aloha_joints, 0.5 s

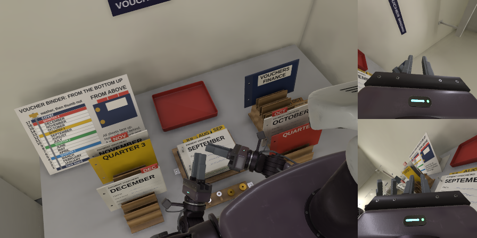R joints 6 43 -63 107 19 12 -107, 433 19 201, 66 75 2, 55 -46 -70, 16. L joints 8 40 -84 98 74 35 -80, 386 71 255, 74 -44 51, -63 -21 75, 25. Torso joints 830. Base. Camera 6 198 1034, 56 -12 -82, -33 -94 -9
[0.132, 0.698, -1.467, 1.703, 1.286, 0.603, -1.404, 0.22, 0.104, 0.744, -1.105, 1.867, 0.336, 0.213, -1.872, 0.15, 0.830, 0.000, 0.000, 0.000]

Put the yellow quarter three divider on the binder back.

[-0.315, 0.286, -0.953, 1.469, 1.419, 0.900, -0.973, 0.22, 0.761, 0.600, -1.240, 1.641, -0.392, 0.190, -1.969, 0.15, 0.830, 0.000, 0.000, 0.000]
